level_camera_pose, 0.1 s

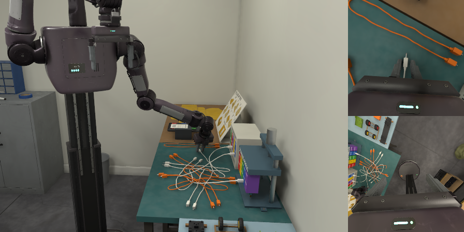R -199 114 935, 0 100 0, -89 0 -45, 110. L 158 690 1572, -14 91 39, 94 0 33, 24. Base. Camera 706, 0 29 96, 100 0 0
R450529484500600500411500455110 L540672643486591539594500533024 B500500500

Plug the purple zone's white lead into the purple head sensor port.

L540672643486591539594500533000
